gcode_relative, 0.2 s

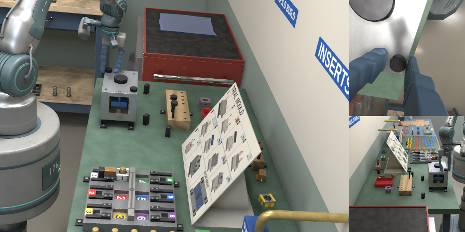R 180 488 154, -8 -1 -100, -97 -22 8, 32. Base. Camera 658 -1260 967, -10 87 -48, 98 17 11

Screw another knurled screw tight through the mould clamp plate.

G91 G1 X2.8 Y-6.0 Z-0.3 A0.1 B0.0 C25.7 S32.3
